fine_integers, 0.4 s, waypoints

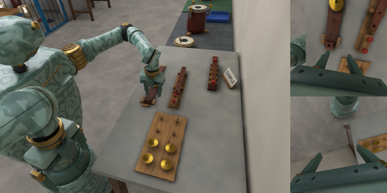R 410 -182 272, 0 0 -100, 0 100 0, 110. L 440 333 89, 0 1 -100, 100 6 0, 55. Base. Camera 706 -316 713, -32 66 -68, 92 37 -7
41024,-18210,27223,2,-31403,18,11000,44005,33274,8902,-21448,-22799,-92,5489,0,0,0

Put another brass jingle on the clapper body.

41037,-18221,27208,3,-31407,2,11000,48786,19680,8809,-21493,-22831,-46,5489,2,6,3
